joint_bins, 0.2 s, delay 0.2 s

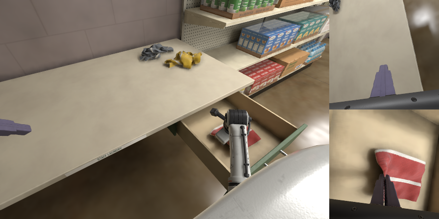R joints 6 -2 40 104 -15 -85 -45, 363 -528 706, 18 -36 -91, 2 -93 37, 4. L joints 61 38 -45 101 66 -85 -46, 574 137 989, 41 -37 -84, -90 -1 -43, 0. Torso joints 356. Base. Head -32 44. Camera 140 -43 1329, 61 -38 -70, -53 -85 0

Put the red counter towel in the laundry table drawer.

123 130 121 127 129 131 136 9 128 128 128 128 128 128 128 0 128 128 128 128 128 128
